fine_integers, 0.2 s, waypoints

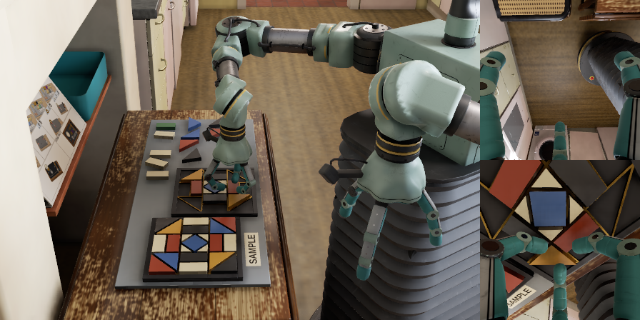R 398 -282 792, 0 0 -100, -96 27 0, 35, tips 0 -26 132, 22 12 133, -22 13 132. L 466 276 1052, 0 0 -100, 0 -100 0, 142, tips 0 82 147, 71 -41 147, -71 -41 147. Base. Camera 1002 745 1600, -44 -73 -52, -86 51 1
39846,-28177,79209,19033,-24992,35,3490,0,-2561,13238,2217,1248,13257,-2193,1259,13226,46600,27583,105204,31404,7,-38,14210,0,8201,14657,7109,-4104,14653,-7109,-4103,14653,0,0,0

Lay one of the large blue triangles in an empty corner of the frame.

38375,-34248,79389,18589,-25315,26,3486,0,-2523,13233,2236,1269,13266,-2145,1221,13208,46582,27566,105217,31409,7,-15,14210,0,8202,14656,7109,-4104,14653,-7110,-4103,14653,0,2,-1
